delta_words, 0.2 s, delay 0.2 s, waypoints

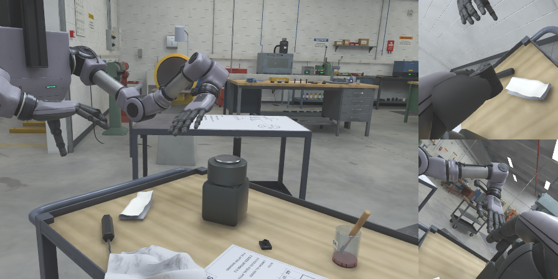R -312 210 853, 44 86 26, 70 -51 49, 96, tips 15 -13 123, 26 106 124, 5 106 126, -16 106 122, -39 99 105. L -36 244 1036, 7 98 -17, 56 10 82, 43, tips 55 -91 69, 30 -145 96, 5 -154 102, -20 -145 97, -44 -122 85. Base. Camera 1267, 1 23 97, 100 -3 0

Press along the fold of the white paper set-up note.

done
